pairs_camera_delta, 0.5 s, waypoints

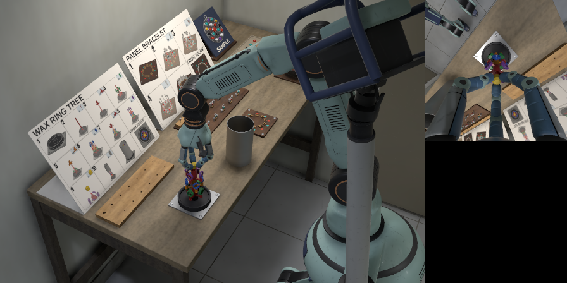R -53 62 1499, -3 75 66, -97 -18 16, 12, tips 0 -13 146, 13 8 146, -12 7 146. Base. Camera 1186, 1 -76 -65

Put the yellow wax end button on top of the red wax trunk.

position x=+0 y=+6 z=+5 rotation rx=+0.0 ry=+0.0 rz=+0.0 grip=-12 thumb thumb_x=+0 thumb_y=+6 thumb_z=-3 index index_x=-7 index_y=-4 index_z=-4 middle middle_x=+8 middle_y=-4 middle_z=-4
